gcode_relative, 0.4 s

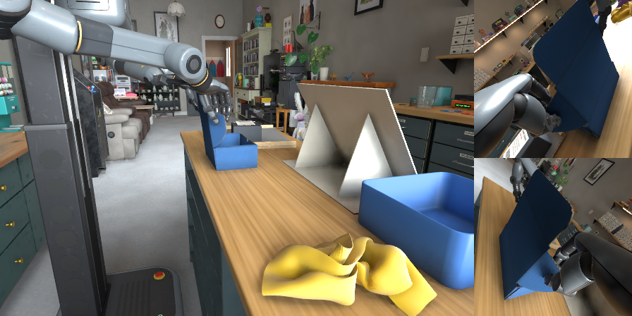R 364 -176 968, 24 15 -96, 62 73 28, 0, tips 16 37 123, 24 52 124, 6 49 124, -13 48 120. L 358 76 964, 26 -12 -96, -76 58 -28, 0, tips 16 -38 123, 24 -54 124, 6 -51 124, -13 -42 56. Base. Camera 194 -1040 1096, 25 93 -27, 97 -26 -1

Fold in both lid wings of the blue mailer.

T1 G91 G1 X4.1 Y6.4 Z0.1 A-1.4 B0.2 C12.9 S0.0
T2 G91 G1 X8.0 Y-6.2 Z1.0 A1.5 B0.6 C-16.1 S0.0
